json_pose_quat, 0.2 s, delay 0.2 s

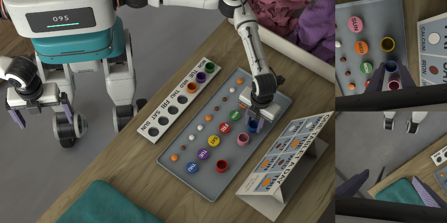R 465 -57 282, 0 0 -100, 0 100 0, 128. L 426 588 32, 0 0 -100, 70 71 0, 36. Base. Camera 1179 257 1562, -48 3 -88, 11 99 -3
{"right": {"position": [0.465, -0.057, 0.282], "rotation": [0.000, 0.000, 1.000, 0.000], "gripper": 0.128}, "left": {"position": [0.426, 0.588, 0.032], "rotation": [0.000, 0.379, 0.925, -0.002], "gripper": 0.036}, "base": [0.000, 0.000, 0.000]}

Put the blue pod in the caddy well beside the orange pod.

{"left": {"position": [0.409, 0.559, 0.075], "rotation": [0.001, 0.379, 0.925, -0.001], "gripper": 0.026}}
